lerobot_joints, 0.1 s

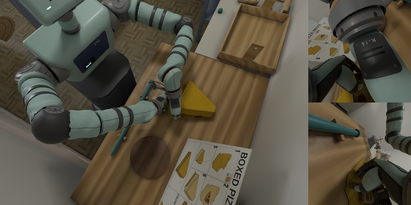R joints 128 40 -126 103 -147 -11 -138, 514 35 836, 38 20 -90, -33 94 7, 24, tips 13 21 104, 18 58 106, 4 57 105. L joints 84 42 -57 102 79 -84 50, 575 18 863, 13 13 -98, -68 73 0, 0, tips 14 -33 91, 16 -43 92, 5 -39 52. Torso joints 143. Base. Camera 661 -183 1548, -27 25 -93, 80 59 -8
{"right_j1.pos": 128.2, "right_j2.pos": 40.3, "right_j3.pos": -126.2, "right_j4.pos": 102.9, "right_j5.pos": -146.5, "right_j6.pos": -11.4, "right_j7.pos": -137.8, "right_grip.pos": 29, "right_thumb_x.pos": 13.2, "right_thumb_y.pos": 21.3, "right_thumb_z.pos": 104.2, "right_index_x.pos": 17.6, "right_index_y.pos": 58.4, "right_index_z.pos": 105.9, "right_middle_x.pos": 3.8, "right_middle_y.pos": 56.8, "right_middle_z.pos": 105.1, "left_j1.pos": 83.5, "left_j2.pos": 41.8, "left_j3.pos": -57.4, "left_j4.pos": 101.9, "left_j5.pos": 78.6, "left_j6.pos": -84.4, "left_j7.pos": 49.7, "left_grip.pos": 0, "left_thumb_x.pos": 14.4, "left_thumb_y.pos": -32.6, "left_thumb_z.pos": 90.7, "left_index_x.pos": 15.9, "left_index_y.pos": -43.5, "left_index_z.pos": 91.6, "left_middle_x.pos": 5.5, "left_middle_y.pos": -38.7, "left_middle_z.pos": 51.8, "t1.pos": 143.2, "forward.pos": 0.0, "left.pos": 0.0, "turn_left.pos": 0.0}

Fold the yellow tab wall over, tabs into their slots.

{"right_j1.pos": 126.8, "right_j2.pos": 40.0, "right_j3.pos": -126.1, "right_j4.pos": 102.1, "right_j5.pos": -146.8, "right_j6.pos": -11.3, "right_j7.pos": -138.3, "right_grip.pos": 35, "right_thumb_x.pos": 22.2, "right_thumb_y.pos": 15.3, "right_thumb_z.pos": 105.2, "right_index_x.pos": 17.7, "right_index_y.pos": 54.7, "right_index_z.pos": 104.8, "right_middle_x.pos": 3.0, "right_middle_y.pos": 57.0, "right_middle_z.pos": 105.0, "left_j1.pos": 85.0, "left_j2.pos": 39.2, "left_j3.pos": -60.2, "left_j4.pos": 99.3, "left_j5.pos": 79.6, "left_j6.pos": -88.0, "left_j7.pos": 51.8, "left_grip.pos": 0, "left_thumb_x.pos": 16.6, "left_thumb_y.pos": -42.1, "left_thumb_z.pos": 85.0, "left_index_x.pos": 17.1, "left_index_y.pos": -36.9, "left_index_z.pos": 87.9, "left_middle_x.pos": 5.4, "left_middle_y.pos": -37.6, "left_middle_z.pos": 52.5, "t1.pos": 142.3, "forward.pos": 0.0, "left.pos": 0.1, "turn_left.pos": 0.0}
